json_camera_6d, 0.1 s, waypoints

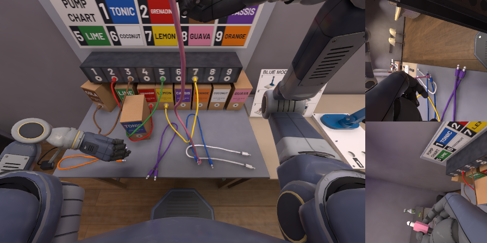R -33 -178 122, -89 23 -39, -45 -42 79, 4, tips 17 33 124, 16 59 125, 6 45 62, -11 43 55, -22 42 50. L -235 106 491, 35 6 94, -82 -47 33, 26, tips 15 -18 124, 15 -75 126, 6 -44 74, -10 -40 66, -22 -39 60. Base. Head 0 55. Camera 1447, 0 -57 -82
{"right": {"position": [-0.033, -0.178, 0.122], "rotation": [-0.014, -0.878, -0.478, -0.448, -0.422, 0.788], "gripper": 0.004, "thumb": [0.017, 0.033, 0.124], "index": [0.016, 0.059, 0.125], "middle": [0.006, 0.045, 0.062], "ring": [-0.011, 0.043, 0.055], "little": [-0.022, 0.042, 0.050]}, "left": {"position": [-0.235, 0.106, 0.491], "rotation": [-0.456, 0.882, 0.117, -0.819, -0.468, 0.332], "gripper": 0.026, "thumb": [0.015, -0.018, 0.124], "index": [0.015, -0.075, 0.126], "middle": [0.006, -0.044, 0.074], "ring": [-0.010, -0.040, 0.066], "little": [-0.022, -0.039, 0.060]}, "base": [0.000, 0.000, 0.000], "head": [0.000, 0.960]}

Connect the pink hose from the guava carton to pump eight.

{"right": {"position": [-0.033, -0.173, 0.128], "rotation": [-0.019, -0.877, -0.480, -0.448, -0.421, 0.788], "gripper": 0.000, "thumb": [0.018, 0.047, 0.120], "index": [0.018, 0.045, 0.120], "middle": [0.006, 0.045, 0.063], "ring": [-0.011, 0.043, 0.056], "little": [-0.022, 0.042, 0.050]}, "left": {"position": [-0.235, 0.106, 0.491], "rotation": [-0.457, 0.882, 0.117, -0.819, -0.468, 0.332], "gripper": 0.026, "thumb": [0.015, -0.018, 0.124], "index": [0.015, -0.075, 0.126], "middle": [0.006, -0.044, 0.074], "ring": [-0.010, -0.040, 0.065], "little": [-0.021, -0.039, 0.059]}, "base": [0.000, 0.000, 0.000], "head": [0.010, 0.949]}
